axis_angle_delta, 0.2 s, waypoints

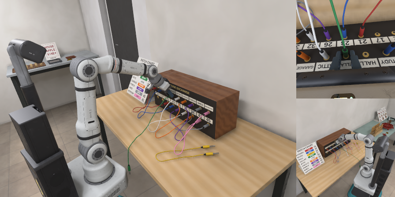R 592 -79 161, 55 -14 -82, 25 97 0, 23. Base. Camera -279 -789 682, 63 65 -43, 68 -72 -11

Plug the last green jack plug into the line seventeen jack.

position: -0.5 0.2 0.6
base: 0.0 0.0 0.0
